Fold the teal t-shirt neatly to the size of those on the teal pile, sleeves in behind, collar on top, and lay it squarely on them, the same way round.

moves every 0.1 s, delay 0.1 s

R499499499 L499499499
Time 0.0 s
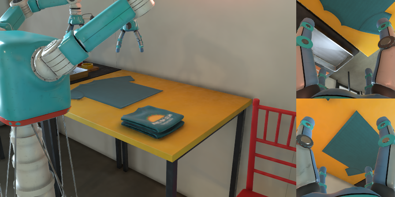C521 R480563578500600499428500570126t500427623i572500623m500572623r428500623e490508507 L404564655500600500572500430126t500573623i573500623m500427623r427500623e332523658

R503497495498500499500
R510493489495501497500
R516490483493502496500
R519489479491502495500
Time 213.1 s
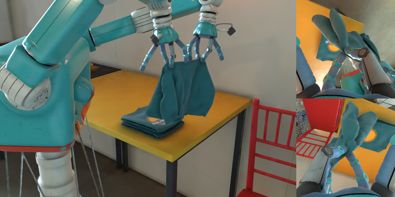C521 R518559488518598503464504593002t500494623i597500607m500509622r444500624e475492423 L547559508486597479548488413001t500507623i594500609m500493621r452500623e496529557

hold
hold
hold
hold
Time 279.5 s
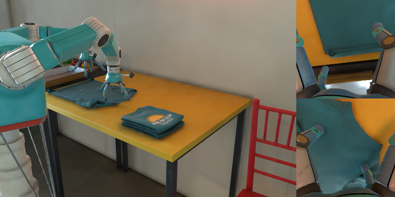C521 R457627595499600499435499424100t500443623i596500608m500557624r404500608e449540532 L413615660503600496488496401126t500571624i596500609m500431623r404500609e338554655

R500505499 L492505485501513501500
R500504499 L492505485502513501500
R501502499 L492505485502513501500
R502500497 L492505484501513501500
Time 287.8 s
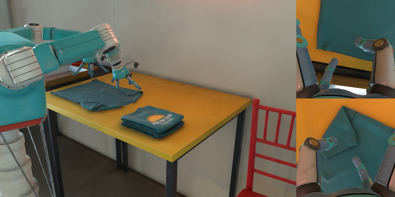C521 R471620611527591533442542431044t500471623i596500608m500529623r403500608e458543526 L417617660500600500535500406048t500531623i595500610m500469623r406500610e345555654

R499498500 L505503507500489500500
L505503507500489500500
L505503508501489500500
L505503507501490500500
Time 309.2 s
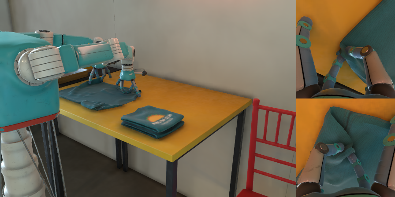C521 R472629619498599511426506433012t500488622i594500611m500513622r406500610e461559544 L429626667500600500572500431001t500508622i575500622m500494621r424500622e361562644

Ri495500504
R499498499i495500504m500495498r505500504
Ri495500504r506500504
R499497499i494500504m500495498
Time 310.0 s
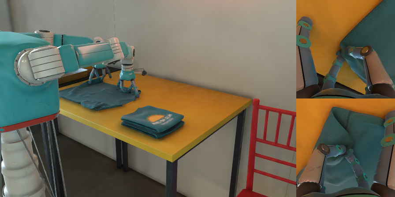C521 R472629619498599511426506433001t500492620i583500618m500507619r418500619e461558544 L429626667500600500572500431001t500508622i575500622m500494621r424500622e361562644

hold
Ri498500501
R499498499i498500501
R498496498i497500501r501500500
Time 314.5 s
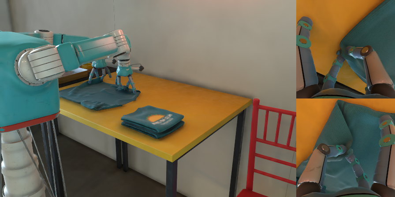C521 R469621616503599512427510432001t500492620i576500622m500507619r425500622e467547539 L428625666501600501573500431001t500508622i575500622m500494621r424500622e358561645

R494487493502498495500 L498493497
R494487494502498495500 L499492496501499499500
R494486494501499494500 L498492497501498499500
R493487493501499495500 L497492497501499498500
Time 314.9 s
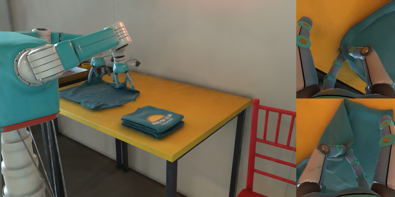C521 R467616614510599514430517431001t500492620i576500622m500507619r425500622e468540537 L428622665503600503574500432001t500508622i575500622m500494621r424500622e356560647

R492491492502499495500 L496494495502499498500
R492495490503499496500 L495495494
R491498489504498497500 L495495493502499499500
R491498489504498497500e501484494 L495495493502499498500
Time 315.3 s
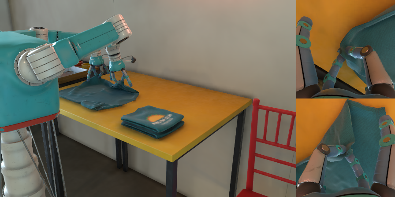C521 R464613611516597516432523430001t500492620i576500622m500507619r425500622e469536535 L426621664505600505575500433001t500508622i575500622m500494621r424500622e353559648

R491498488504499497500e500485495 L495496493502499498500
R491497489504499497500 L494496494501499498500
R491498489503499497500 L495496494501499498500
R491499489503499497500 L496496493502499498500
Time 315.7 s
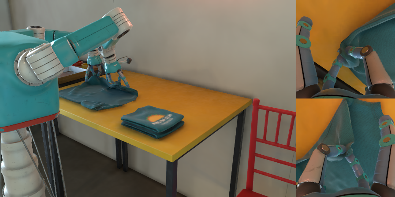C521 R460613606521595523435531430001t500492621i576500622m500507619r425500622e470528532 L424619661508599507576499435001t500508622i575500622m500494621r424500622e348557650

R492501490503499497500m500495498 L495497493
R493503491503499498500 L495499493501499499500
R494504492503499498500 L495500494501499499500
R494504492503499498500t500505498 L495501494502499498500
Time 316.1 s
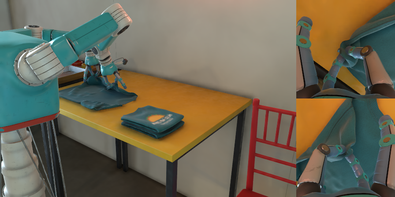C521 R457614602524593527438536431001t500492621i576500622m500506619r425500622e470526531 L422619658510599509577499436001t500508622i575500622m500494621r424500622e345557651

R493504492502499498500m500495497 L496500494
R494505492502499498500m500494497 L496500494501500499500
R494505493503498498500 L495500494502500499500
R494505493503499498500 L495501494502499499500
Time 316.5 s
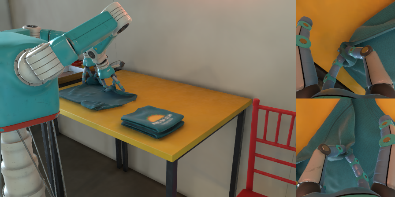C521 R454616600526592531440540431001t500492621i576500622m500506619r425500622e469525531 L421620656511599511577498436001t500508622i575500622m500494621r424500622e343557652

R495505494502499498500t500506497 L496501495501499499500
R496505495502499498500 L497502496
R497505496502500498500 L498502497
R497505496502500498500 L498501497
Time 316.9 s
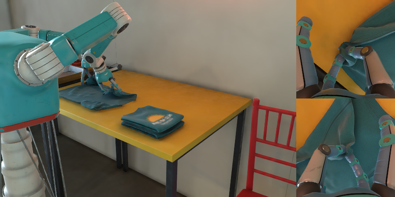C521 R452619598529589535442545432001t500492621i576500622m500506620r425500622e469526532 L419621654513598513577498437001t500508622i575500622m500494621r424500622e340557652

R497506496m500493497e497501503 L498501497
R497505497502499499500 L498501497
R498502498 L498500498
hold
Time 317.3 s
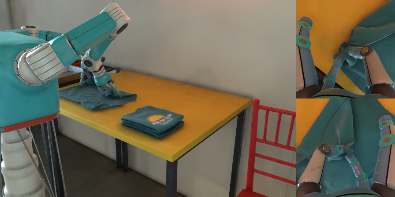C521 R451622597530588537444548433001t500492622i576500622m500506620r425500622e468527533 L418622654513598513577498437001t500508622i575500622m500494621r424500622e340558652

Rm500493496
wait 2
R499500499499500500500 L498500499
R499501499 L495500499499500500500
R499502499498500501500 L493501499499500501500
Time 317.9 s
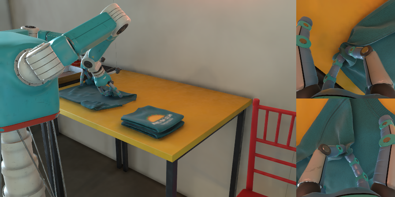C521 R451623596530588536444547432001t500492622i576500622m500506620r425500622e468527533 L418622653513598513577498437001t500508622i575500622m500494621r424500622e339558653

R499502499498500502500 L492501499499500501500
R499502499498500502500 L493502499499500501500
R500502499 L494501500499500501500
hold
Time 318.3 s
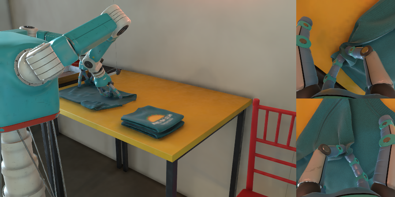C521 R451624596528590534443544431001t500492622i576500622m500506620r425500622e468528533 L415624653511599511577498437001t500508622i575500622m500494621r424500622e337558653

hold
L499498499
hold
Lm500509495
R499498499499500501500t500500499i505500497m500500499r494500497 L499498500t500500499i505500498m500501498r495500497
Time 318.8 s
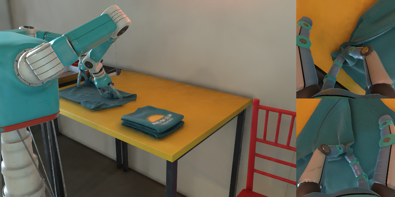C521 R451624596528590534443544431001t500492622i576500622m500506620r425500622e468528533 L414624653511599511577499437001t500508622i575500622m500494621r424500622e337558653

R498497498498500501500t500488501i512500493m500513502r486500492 L498498500t500513501i512500494m500487501r487500493
R498497498498500501500t500480501i519500487m500522503r483500490 L497498500t500521501i516500491m500477502r485500491
R498497499499500501500t500481501i514500491m500521503r485500490 L497499500499500500500t500520501m500476502
R499498499499500501500t500489501i511500492r490500493 L498499500i508500494m500484502r490500492
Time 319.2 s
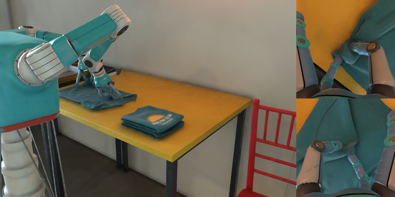C521 R451624596526591532442541430035t500475623i591500612m500523623r409500613e468528533 L413624654511599510577498437036t500526623i590500614m500477623r411500614e336558653

R499498498498500501500i505500496 L498498500499500501500i506500495
R499497498498500501500 L498498500i505500496
R499497498499500501500 L498498500m500499500
R499497498499500501500 L497498500
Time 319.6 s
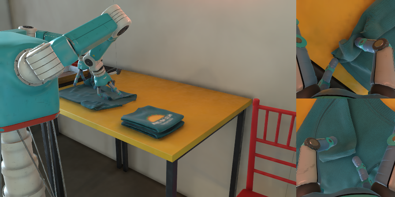C521 R450623595525592530441539429045t500470623i596500609m500529623r404500609e469528533 L413623654510599509577498437048t500531623i596500609m500469624r405500609e336558653

R498498498498500502500 L497498500
L497498500
R499498498499500501500 L497498500499500501500
R498497498498500501500 L497498500
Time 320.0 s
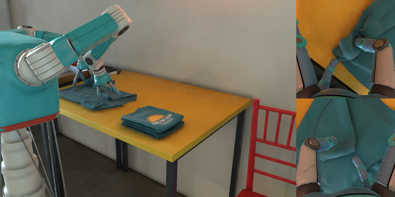C521 R450623595523593528440536428045t500470623i596500608m500529623r404500609e469528532 L412623654509599509577499437048t500531623i596500609m500469623r404500609e335558653

R498496498498500501500 L498497500
R498493496498500502500 L498494500499500501500
R498489494497500503500 L498490499
R498487493496500503500 L499489498499500501500
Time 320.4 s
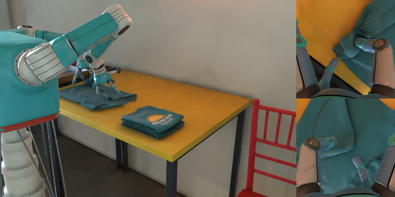C521 R449621593520595525439532427045t500470623i596500608m500529623r404500609e470526531 L411621654508599508577499437048t500531623i596500609m500469623r404500609e335557653

R497487492496500503500 L499489498498500502500
R497487493496500503500 L499489498
R498487493496500503500 L499488498498500501500
R497487493496500503500 L498488498498500501500
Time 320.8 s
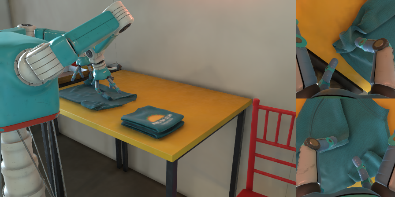C521 R448616590515597519438524426045t500470623i596500608m500529623r404500609e472524528 L411617654506600505577499437048t500531623i596500609m500469623r404500609e336555653

R497488493496500503500 L498489498498500502500
R498492495 L499493498
hold
hold
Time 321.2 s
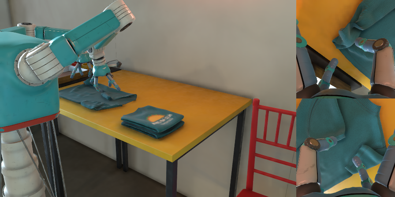C521 R447613588512598516437520425045t500470623i596500608m500529623r404500609e473523526 L410615653504600503577499437048t500531623i596500609m500469623r404500609e336554653

hold
R499500498499499500500 L507499497503501504500
R498501496498498501500 L514499495506502508500
R498501495498497502500 L518499494506502509500
R498501494498497502500 L517500494506502510500
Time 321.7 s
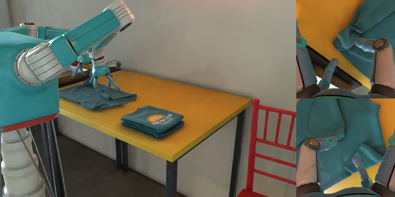C521 R447613588512598514438518424045t500470623i596500608m500529623r404500609e473523526 L413615653498600508576506436048t500531623i596500609m500469623r404500609e342553652

R497501494498496502500e501500499 L516500494507502510500
R496502493498496502500 L517499494507503509500
R496502493497495502500 L517500494506502509500
R496503493497495502500 L517500494506502510500
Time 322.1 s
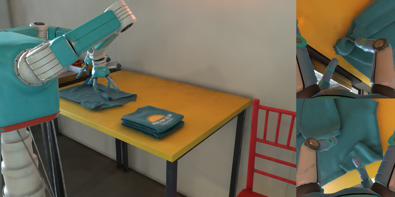C521 R445615585507599511442513419045t500470623i596500608m500529623r404500609e474524526 L421615650484597519571525434048t500531623i596500609m500469623r404500609e360553645

R496503493497495502500 L517500494507503510500
R496503492497495503500 L516500495506503509500
R496503492497495503500 L508504498504501505500
R496503492497495503500 L500508500
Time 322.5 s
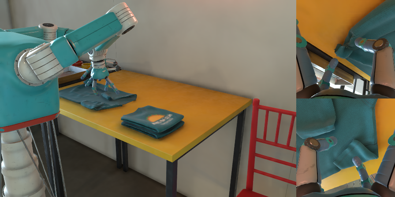C521 R444617582502600507448508415045t500470623i596500608m500529623r404500609e476526525 L428616648472592528565540435048t500531623i596500609m500469623r404500609e372554637

R495502492496495502500 L496511502
R495502493497495502500 L496511503
R496502493497495502500 L497510502
R496502493497496503500 L496509502
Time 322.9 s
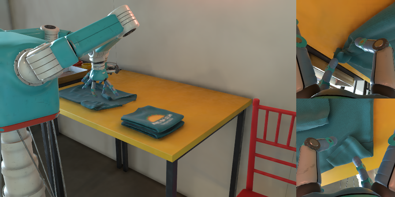C521 R442618579498600503455502411045t500470623i596500608m500529623r404500609e477528525 L427621649471591529565541436048t500531623i596500609m500469623r404500609e371557638

R497502494498496502500 L493505503
R497502495498496502500 L490501505
R497501495498497501500 L489499505
R498501496498498501500 L489499505
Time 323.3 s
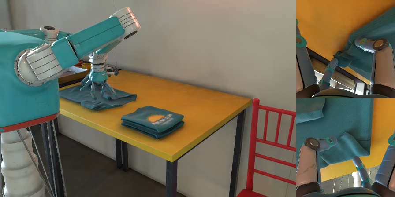C521 R440620577495600499460497408045t500470623i596500608m500529623r404500609e478530524 L424624651472591529565541436048t500531623i596500609m500469623r404500609e368557640

L490499505
R499499499 L490499506
L489499505
L488499505
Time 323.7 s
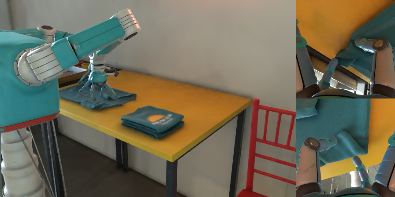C521 R440620576494600498461495408045t500470623i596500608m500529623r404500609e478530524 L420624653472591529565540436049t500531623i596500609m500469623r404500609e365557642

L488499504
L488498504
L488498503
L488498503
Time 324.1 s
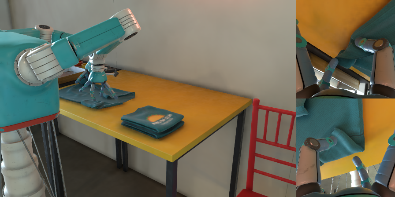C521 R440620576494600498461495408045t500470623i596500608m500529623r404500609e478530524 L415624656472591529565540436049t500531623i596500609m500469623r404500609e359556645

L488499503
L488499503
L488499503
L487498503
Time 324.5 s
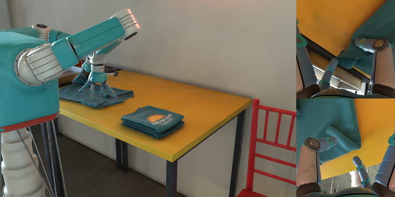C521 R440620576494600498461495408045t500470623i596500608m500529623r404500609e478530524 L410624658472591529565540436049t500531623i596500609m500469623r404500609e355555648

L488498503
L488499504
L489499504
L489499505
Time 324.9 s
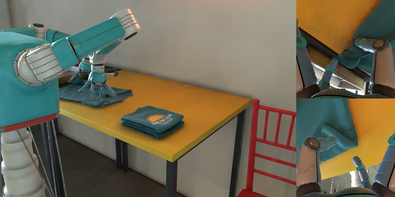C521 R440620576494600498461495408045t500470623i596500608m500529623r404500609e478530524 L405624660472591529565540436049t500531623i596500609m500469623r404500609e350555649

L489498504
L488498504
L488498504
L488499505
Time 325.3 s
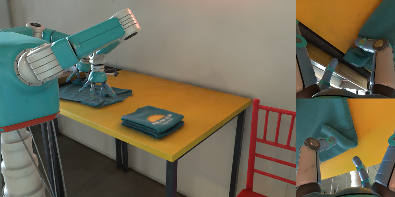C521 R440620576494600498461495408045t500470623i596500608m500529623r404500609e478530524 L401624662472591529565540436049t500531623i596500609m500469623r404500609e347554651

L489499505
L489498504
L492495502
L494492501
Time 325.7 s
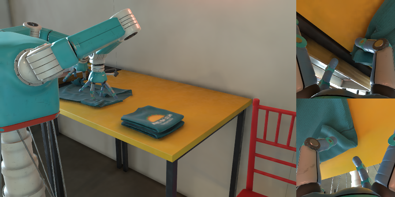C521 R440620576494600498461495408045t500470623i596500608m500529623r404500609e478530524 L396624664472591529565540436049t500531623i596500609m500469623r404500609e341553652

L496490501
L496490501
L496490501
L496490500
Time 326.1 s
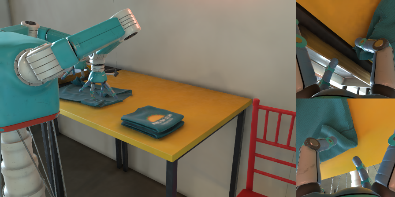C521 R440620576494600498461495408045t500470623i596500608m500529623r404500609e478530524 L395620665472591529565540436049t500531623i596500609m500469623r404500609e339551652

hold
hold
L499499500
hold
R500498500t500496500m500504500 L499498499
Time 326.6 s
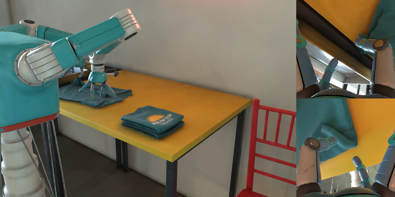C521 R440620576494600498461495408045t500470623i596500608m500529623r404500609e478530524 L394619665472591529565540436049t500531623i596500609m500469623r404500609e339551653

R504496505t500488500m500512500 L500497498
R509493510t500488500m500512500 L502495497
R511492512 L503494497
R512492512m500505500 L503493497
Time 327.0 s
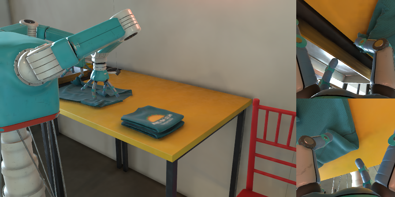C521 R443618579494600498461495408068t500459623i596500608m500540623r404500609e478531524 L395617664472591529565540436049t500531623i596500609m500469623r404500609e339550652

R513496514 L502493497
R514500517501501499500 L503494496
R515501518501502498500 L506496495
R516501518501502498500 L508498494
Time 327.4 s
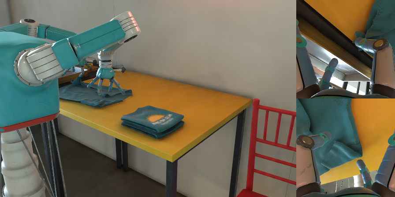C521 R450618586495600498460496408071t500458623i596500608m500542623r404500609e478533526 L396616663471591529565541436049t500531623i596500609m500469623r404500609e341549652

R516502518501501498500 L509499494
R516502518501501498500 L510500494
R515501519501502498500 L510500493
R515501519501502498500 L510499493
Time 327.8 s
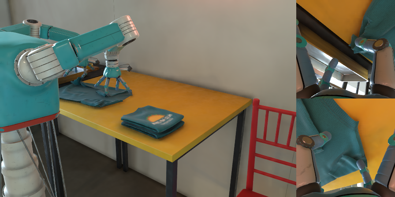C521 R457619593497600499458498409071t500458623i596500608m500542623r404500609e476536529 L400616661471591529565541436049t500531623i596500609m500469623r404500609e344550651

R515502518501502498500 L510499493
R515502516 L509500494
R509504511501501499500 L509500494
R502506504 L509500494
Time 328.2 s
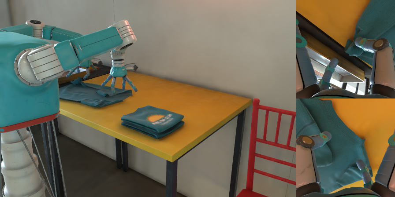C521 R464621600499600500456500410071t500458623i596500608m500542623r404500609e474541533 L404616658471591529565541436049t500531623i596500609m500469623r404500609e348551650

R499508500 L505502496
R500508499 L501505498
R500508499 L498507500
R499507499 L498507500
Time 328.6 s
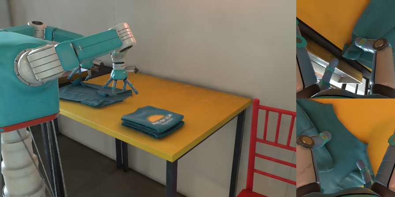C521 R464625601500600500456500410071t500458623i596500608m500542623r404500609e473544534 L406619657471591529565541436049t500531623i596500609m500469623r404500609e351552649

R499507499 L499506500
R499508500 L499507500
R500508500 L499507500
R500507499 L499506500
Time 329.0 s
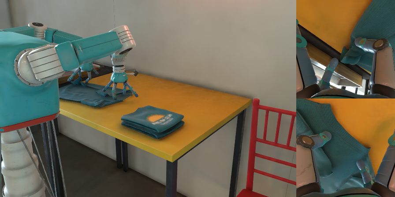C521 R464629601500600500456500410071t500458623i596500608m500542623r404500609e473547534 L406622657472591529565540436049t500531623i596500609m500469623r404500609e351554649

R500503499 L499503500
hold
hold
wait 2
R500500497500501500500 L498499499
